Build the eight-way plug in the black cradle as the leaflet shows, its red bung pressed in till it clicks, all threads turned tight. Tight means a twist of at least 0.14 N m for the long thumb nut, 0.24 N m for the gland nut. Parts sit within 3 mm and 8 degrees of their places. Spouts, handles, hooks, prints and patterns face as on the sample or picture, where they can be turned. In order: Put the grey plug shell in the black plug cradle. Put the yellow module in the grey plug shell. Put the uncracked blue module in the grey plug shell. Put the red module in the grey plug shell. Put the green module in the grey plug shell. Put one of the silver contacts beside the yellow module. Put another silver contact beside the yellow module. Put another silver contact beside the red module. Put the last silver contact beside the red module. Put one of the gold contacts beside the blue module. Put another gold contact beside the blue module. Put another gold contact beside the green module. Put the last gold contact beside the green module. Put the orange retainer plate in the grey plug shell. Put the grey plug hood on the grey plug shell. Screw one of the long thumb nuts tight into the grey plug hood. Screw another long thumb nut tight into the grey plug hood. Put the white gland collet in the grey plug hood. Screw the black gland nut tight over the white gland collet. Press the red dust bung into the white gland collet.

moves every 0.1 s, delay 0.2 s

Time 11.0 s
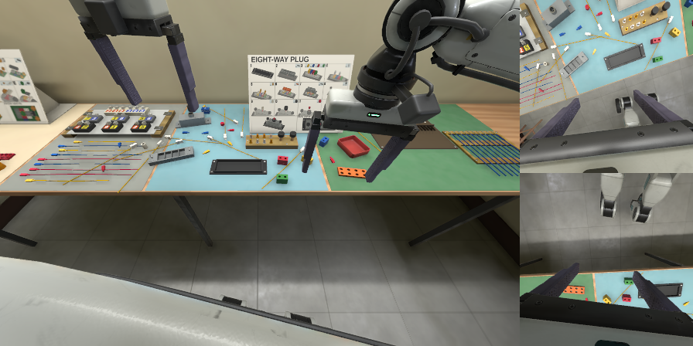C551 R545577312500600500402500520128e607521272 L449550338500600500598500480128e398495285 E511550

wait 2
L499502501
L496507504
L491515507
L486525512
L480535516
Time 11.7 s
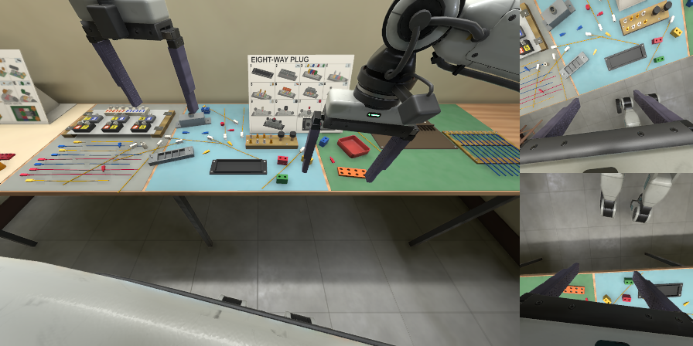C550 R545577312500600500402500520128e607521272 L448553340500600500598500480128e397496286 E511550

L476542520e491518504
L475544521e491523506
L476543521e491526507
L476543520e494523507
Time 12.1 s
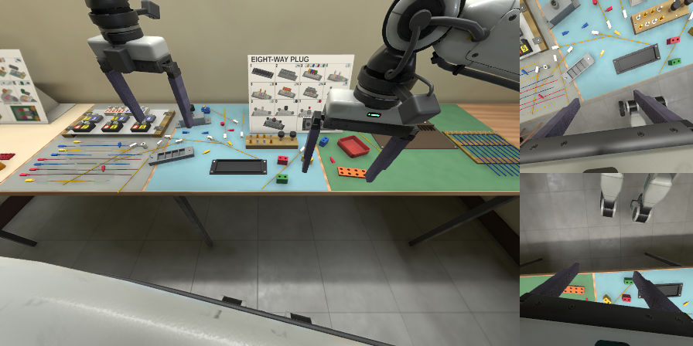C551 R545577312500600500402500520128e607521272 L439568347500600499598500480128e394503287 E511550

L479536517e497516505
L484527513
L491516508
L496508504
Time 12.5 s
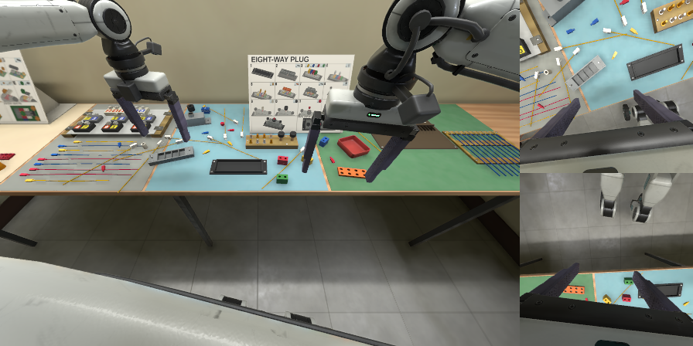C551 R545577312500600500402500520128e607521272 L430585355500600499598500480128e391512290 E511550

hold
L500500500
L500500500
hold
hold
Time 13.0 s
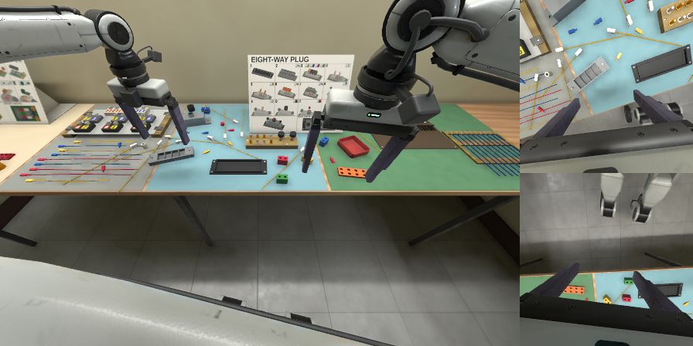C551 R545577312500600500402500520128e607521272 L428589357500600500598500480128e391514291 E511550

E490500
E468500
E444500
E433500
E445500
hold
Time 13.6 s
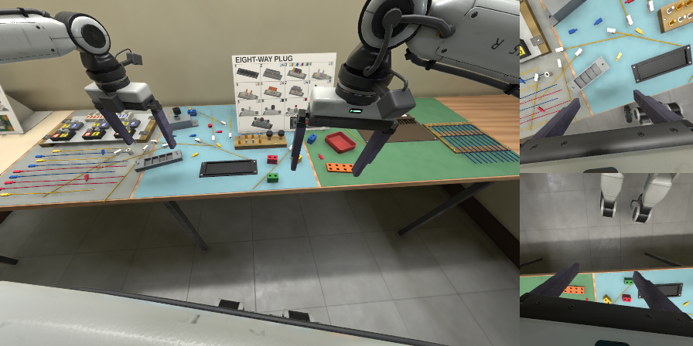C551 R535577316500600500400500509128e602521283 L415589348500600500600500491128e385514279 E505550

hold
hold
hold
hold
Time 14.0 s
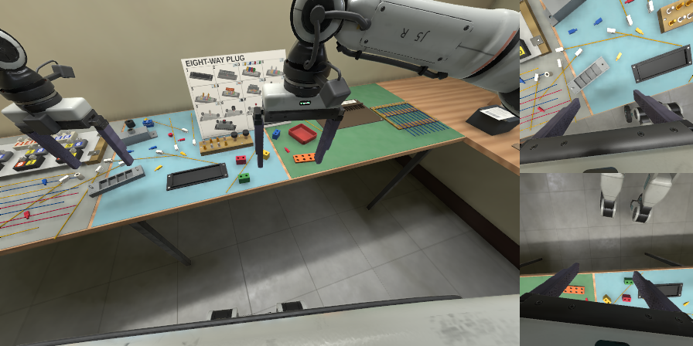C551 R519577321500600500400500490128e590521301 L394589330500600500600500510128e378514257 E495550

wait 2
B500500502
B500500509
B500500519
B500500528
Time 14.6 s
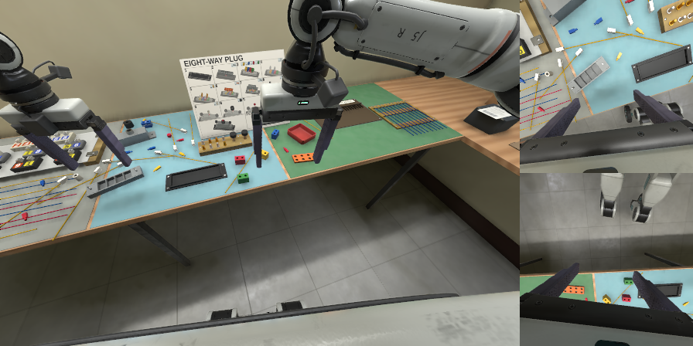C551 R518577321500600500401500490128e590521301 L394589329500600500599500510128e378514256 E494550

R499500500 L499500499 B500500536
R499500500 L499500499 B500500544
B500500552
L499500500 B500500559
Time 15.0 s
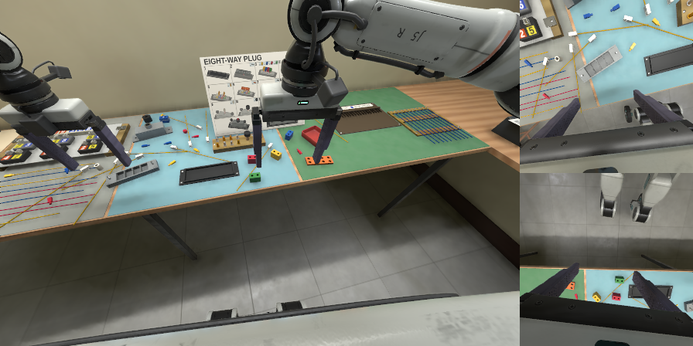C551 R518577321500600500401500490128e591521300 L393589329500600500599500510128e378514258 E494550

B500500565
R499500500 B500500570
L500500499 B500500574
B500500577
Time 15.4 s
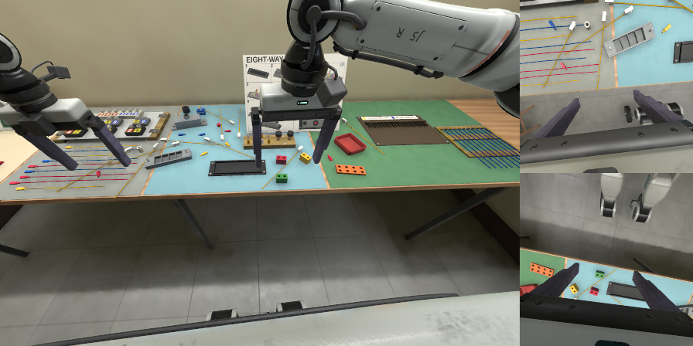C551 R518577321500600500401500490128e592521299 L393589329500600500599500510128e379515259 E494550

B500500580
B500500581
B500500581
B500500580
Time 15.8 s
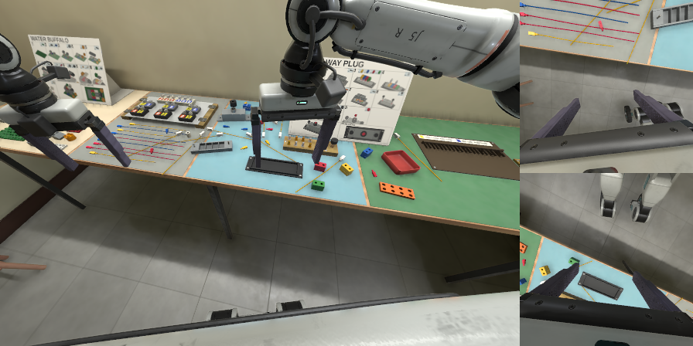C551 R518577321500600500401500490128e592521299 L393589329500600500599500510128e379515259 E494550

B500500578
B500500574
B500500570
B500500566
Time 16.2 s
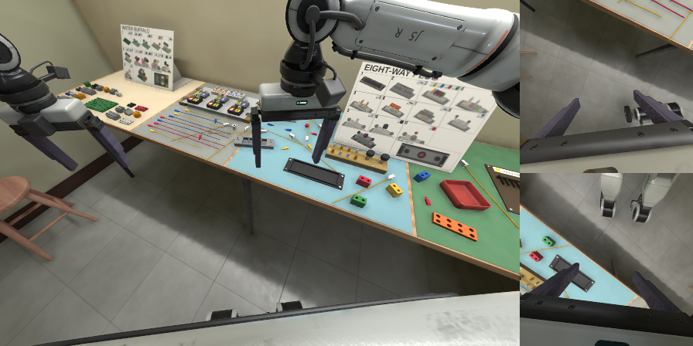C551 R518577321500600500401500490128e592521299 L393589329500600500599500510128e379515259 E494550

B500500560
B500500553
R501500500 B500500546
B500500538
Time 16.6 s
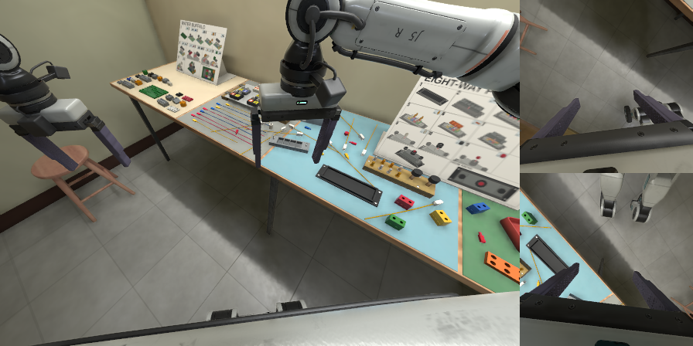C551 R518577321500600500401500490128e591521300 L393589329500600500599500510128e378515258 E494550

L501500501 B500500529
B500500520
R501500500 B500500511
L501500501 B502500503
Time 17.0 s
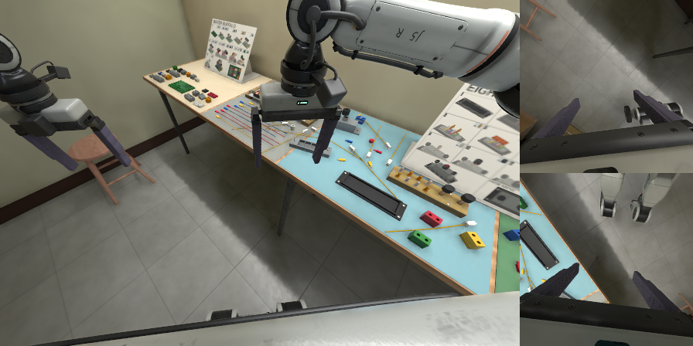C550 R518577321500600500401500490128e590521301 L393589329500600500599500510128e378515257 E494550

R501500500 B510500500
B523500499
B536500500
B546500500
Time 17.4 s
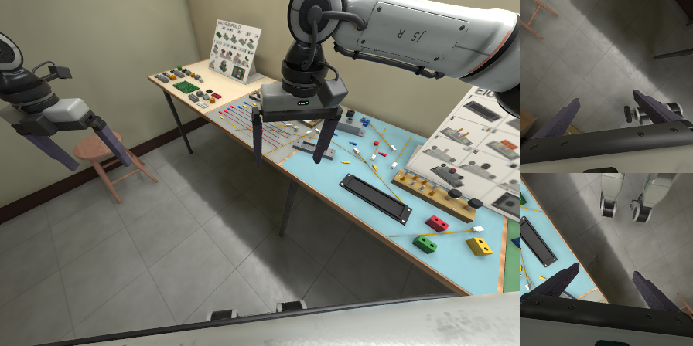C550 R518577321500600500401500490128e590521301 L394589329500600500599500510128e378515255 E494550

B554500500
B560500500
B563500500
B563500500
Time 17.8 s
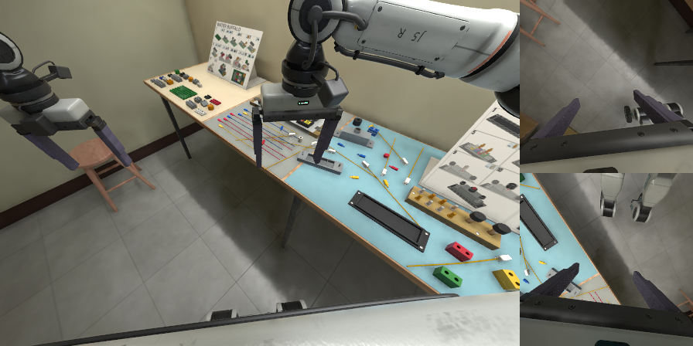C550 R518577321500600500401500490128e590521298 L394589329500600500599500510128e378515253 E494550

B561500500
B557500500
B550500500
B541500500
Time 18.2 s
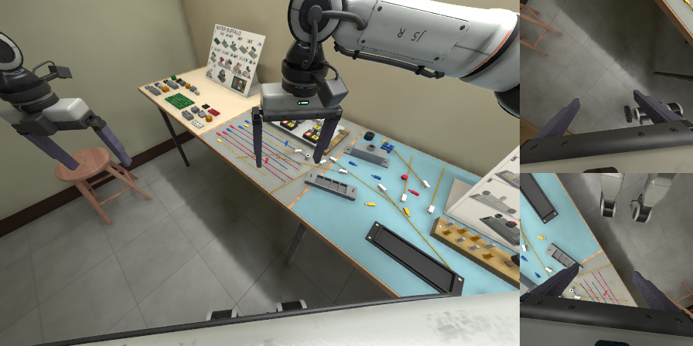C551 R518577321500600500401500490128e590521298 L394589329500600500599500510128e378514253 E494550

B530500500
B517500500
B506500499
B501500493
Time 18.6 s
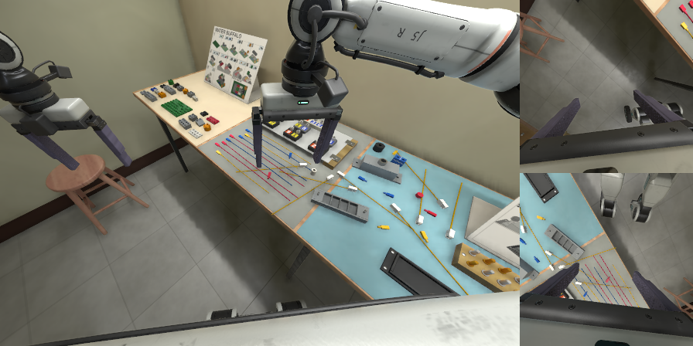C551 R518577321500600500401500490128e590521300 L394589329500600499599500510128e378514255 E494550

L500499499 B501500484
B503500474
L501500501 B505500464
R501500500 B506500455
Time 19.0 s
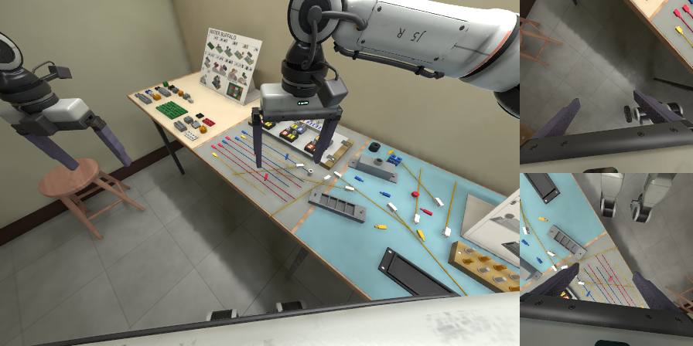C550 R518577321500600500401500490128e589521302 L394589329500600500599500510128e377515255 E494550

L501500501 B507500448
R501500500 B509499441
B509499434
L501500501 B510499429
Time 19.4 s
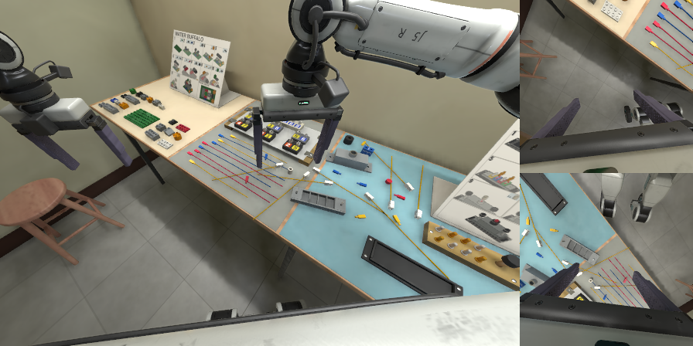C550 R519577321500600500401500490128e588521303 L394589329500600500599500510128e377514253 E494550

B510500425
B510500422
B510499420
B510499420
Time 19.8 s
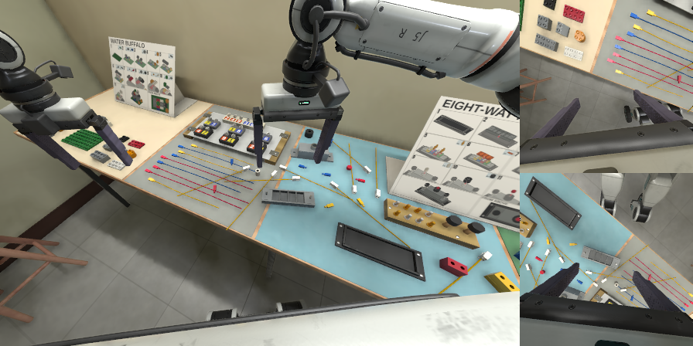C551 R519577321500600500401500490128e588521303 L394589329500600500599500510128e377514252 E494550

R501500500 B510499422
B510499424
B510499427
B509500432
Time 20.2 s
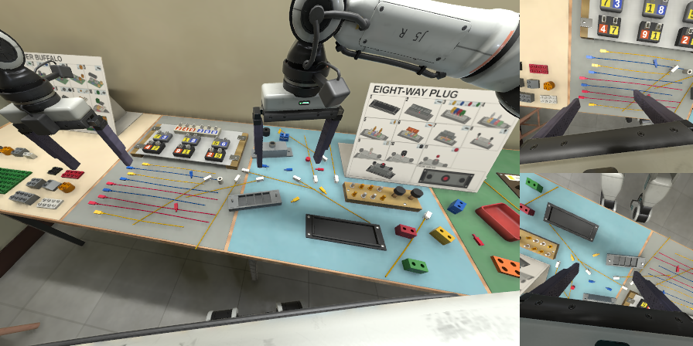C551 R519577321500600500401500490128e588521303 L394589329500600499599500510128e377514252 E494550

B508500438
B507500445
B506500453
R499500500 L499500499 B505500461
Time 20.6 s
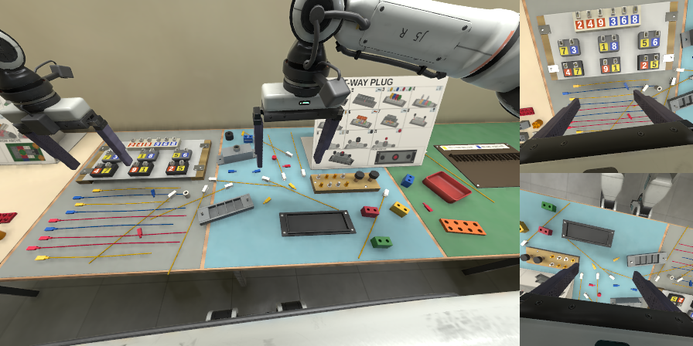C551 R519577321500600500401500490128e589521303 L394589329500600499599500510128e377514254 E494550

B504499470
B503500480
B502500490
R499500500 L499500499
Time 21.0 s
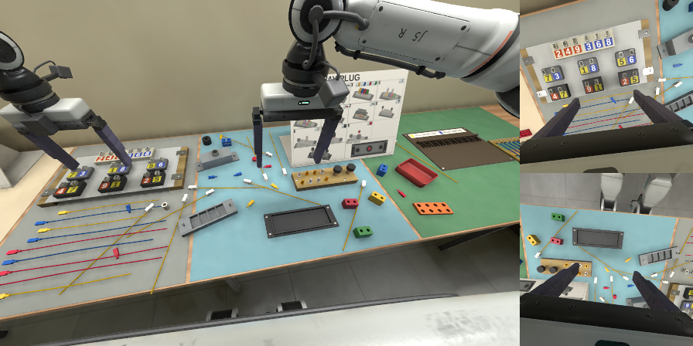C551 R518577321500600500401500490128e589521302 L394589329500600500599500510128e378514255 E494550

R499500500
hold
hold
R500500500500500500460
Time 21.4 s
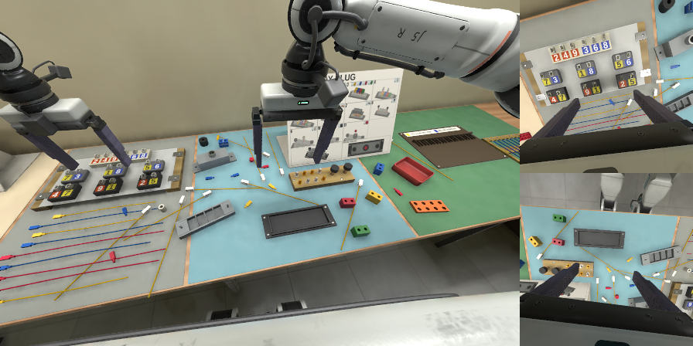C550 R518577321500600500401500490128e590521302 L394589329500600500599500510128e378515256 E494550

R498501500500501500460
R495502499500502500460
R487507496500507500500
R478512494500512500460
R470516492500516500471
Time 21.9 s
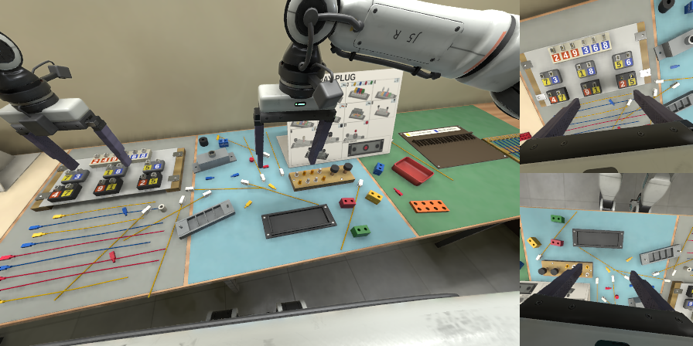C551 R517578321500600500400500493102e589521302 L394589329500600500599500510128e378515256 E494550

R467518491500518500500
R465519490500519500500
R464519490500519501500
R464519490500519501500
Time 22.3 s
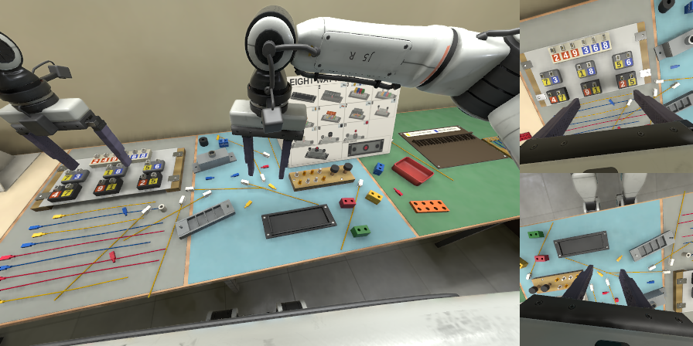C551 R504585317501600500402501517062e579523305 L394589329500600500599500510128e378515256 E494550

R465519490500519500500
R465519490501519500500
R464519491501519501500
R465518490500519501500
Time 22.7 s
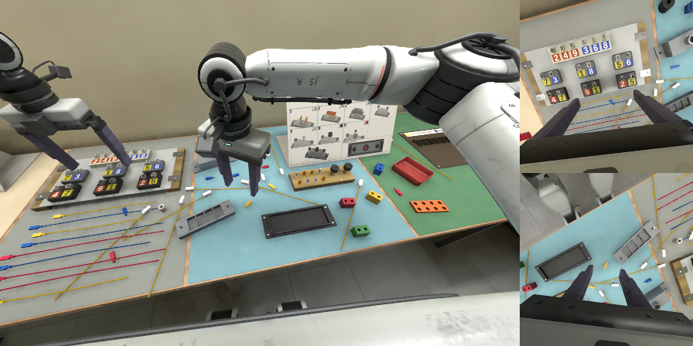C551 R488593313501600499411501545062e564526307 L394589329500600500599500510128e378514256 E494550

R465519490500519501500
R466520491500519500500
R469521492500519500500
R476524493501519501500
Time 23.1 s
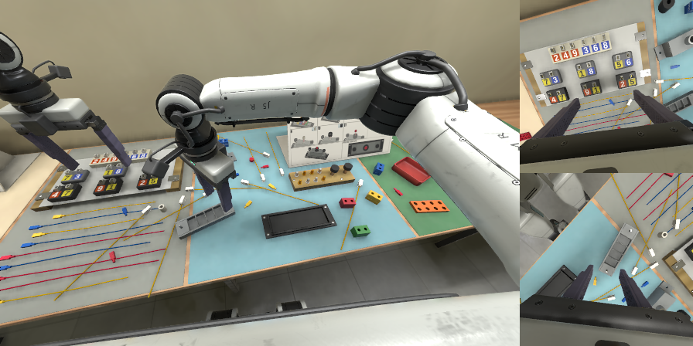C551 R472602308500600500427501569062e549529307 L394589329500600500599500510128e378514256 E494550

R483526495501517501500
R491523498500512501500
R496517500500508501500
R499510500
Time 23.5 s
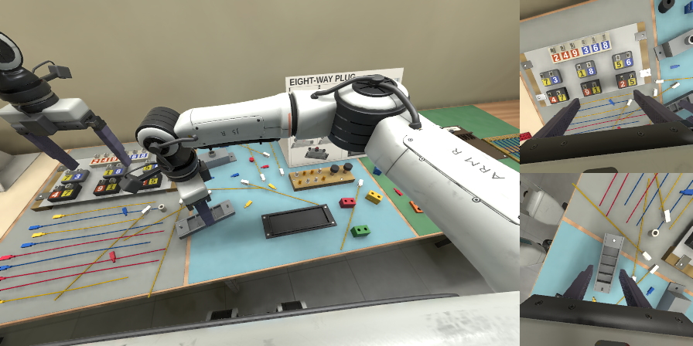C550 R463612306501600500448501586062e538535304 L394589329500600500599500510128e378515256 E494550

hold
R500501500500500500500
hold
hold
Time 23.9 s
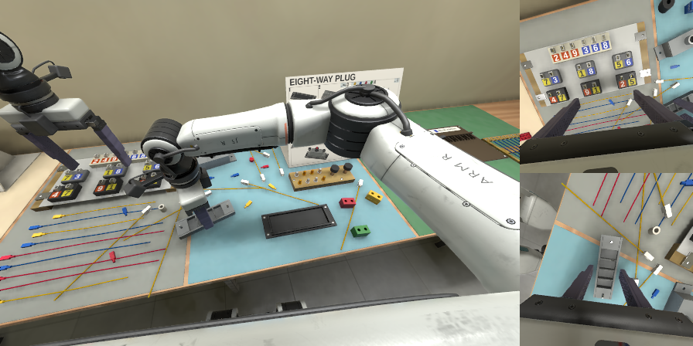C550 R463616306500600500453500588062e537538304 L394589329500600500599500510128e378515256 E494550

hold
R500501500
R500503500
R499507500
R499510500
R500508500
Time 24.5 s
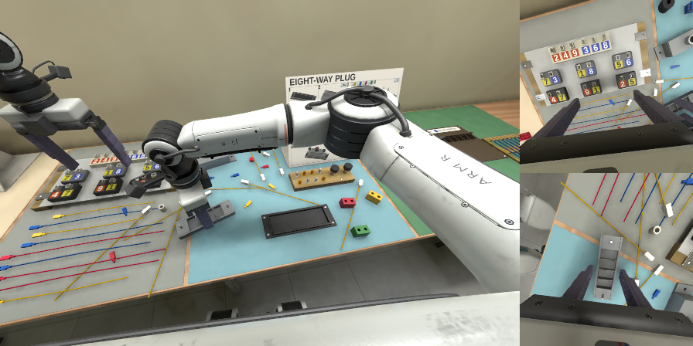C551 R462617306500600500453500588062e537538304 L394589329500600500599500510128e378515256 E494550

R500505501
hold
hold
hold
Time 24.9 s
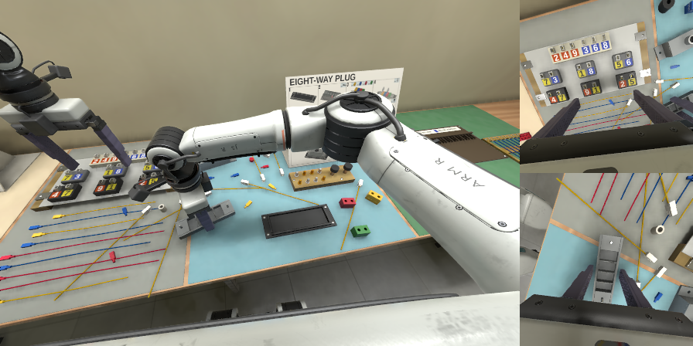C550 R462620306500600500453500588062e536540304 L394589329500600500599500510128e378515256 E494550

R500500499500500500460
R500500500500500500460
R500500500500500500460
hold
R500500500500500500460
R500500500500500500490
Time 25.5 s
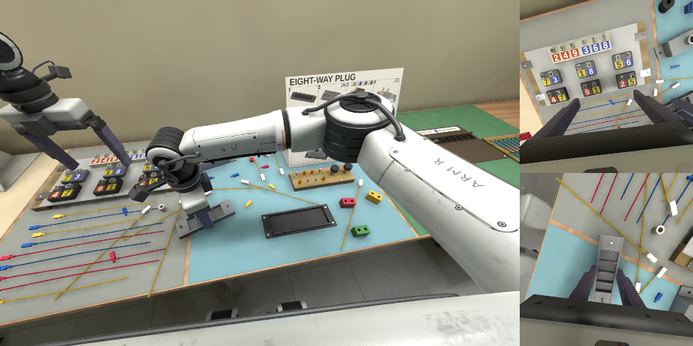C551 R462620306500600500453500588049e536540304 L394589329500600500599500510128e378515256 E494550

R500499500500500500490
R500497500500500500490
R501489500
R502477500500501500500
R510468500500503500500
R522464500500505500500e523475506
R536471499500506500500
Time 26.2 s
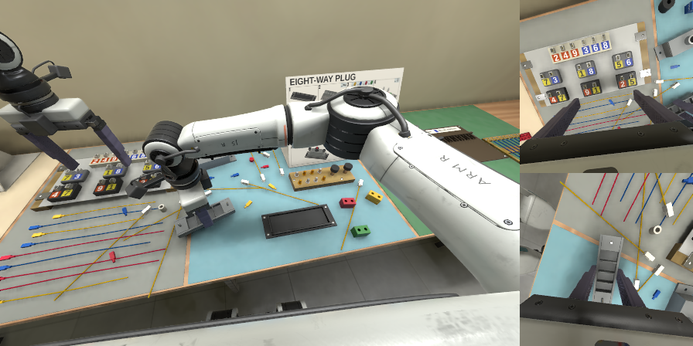C551 R463616306500600500453500588049e537538304 L394589329500600500599500510128e378515256 E494550

R547484499500506500500
R554494499500506500500
R557498499499506499500
R557499499499506499500
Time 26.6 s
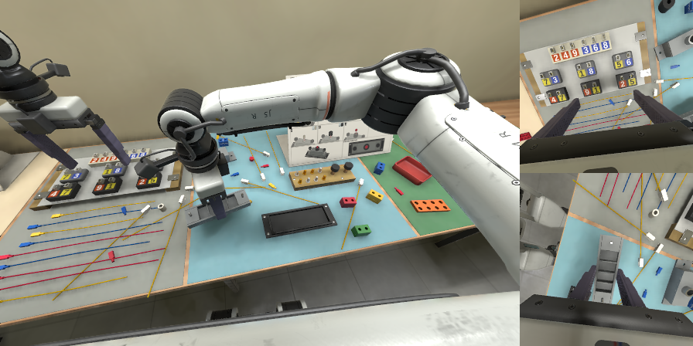C551 R477604305499600500460499592049e552528307 L394588329500600500599500510128e378514256 E494550

R556500499500506499500
R556500499500505499500
R557500499499505499500
R554506499499506500500
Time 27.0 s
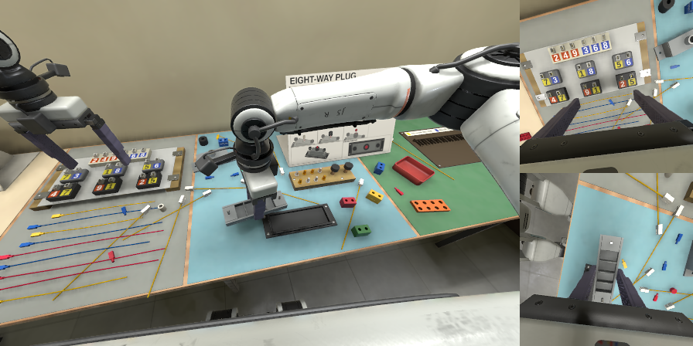C551 R501603305500600500469499595049e576527306 L394588329500600500599500510128e378514256 E494550

R549514499500507500500e544507480
R537520499500506499500e532507484
R521522499500504499500e517509491
R509519499499502499500e506510497
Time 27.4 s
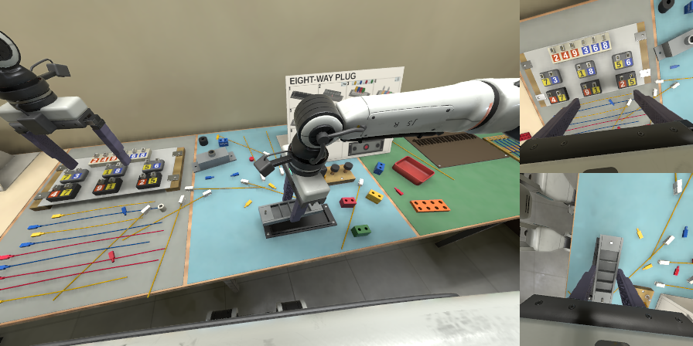C551 R524607305499600500478500597049e599530298 L394588329500600500599500510128e378514256 E494550

R502511500e501506500
R500504500e498502501
R500501500e501500500
Re500499500
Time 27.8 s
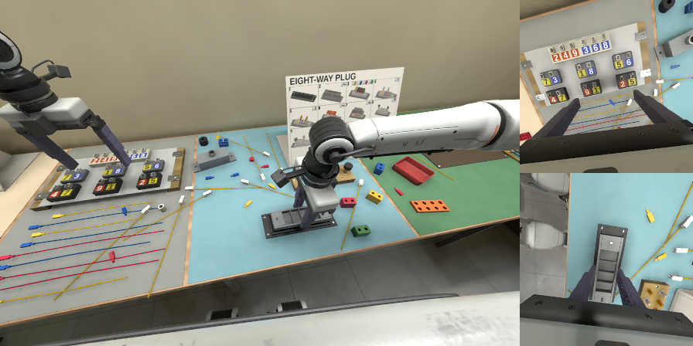C551 R530615305500600499481501598049e604533296 L394588329500600500599500510128e378514256 E494550

hold
hold
hold
hold
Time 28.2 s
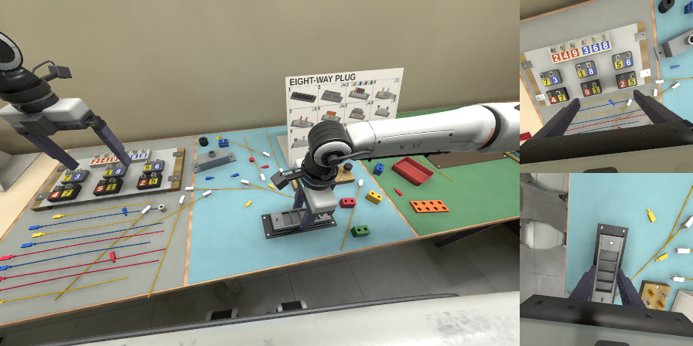C551 R530616305500600500481501598049e604534296 L394589329500600500599500510128e378514256 E494550

R499499500
R499500500500501500500
R499502500
R500505499
R500506499
R500504500
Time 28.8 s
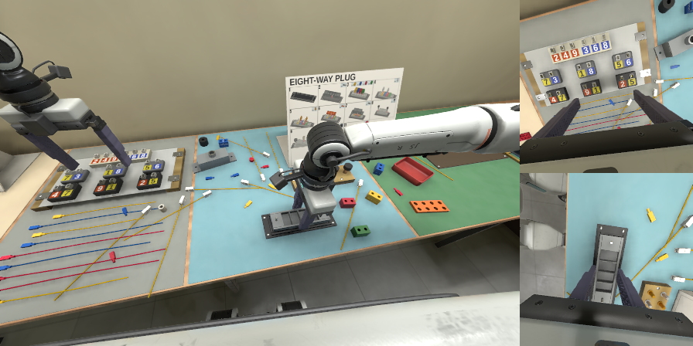C551 R530617305500600499482501598049e603535296 L394589329500600500599500510128e378515256 E494550

R500501500
R500500500500500500500
hold
hold
R500502499500500500512
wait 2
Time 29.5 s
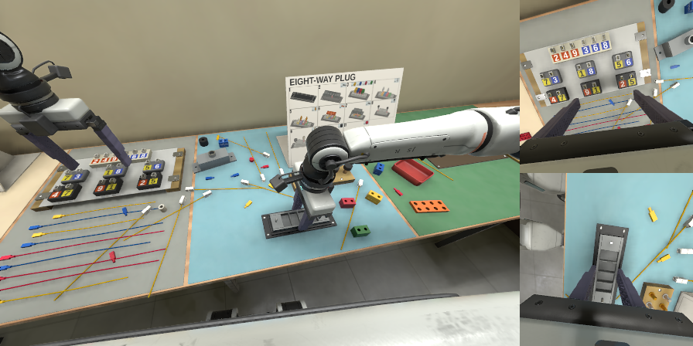C551 R530619305500600500482500598049e603536297 L394589329500600500599500510128e378515256 E494550

R500501500
hold
R500498500
R501491501500499500500
R503481501500497500500
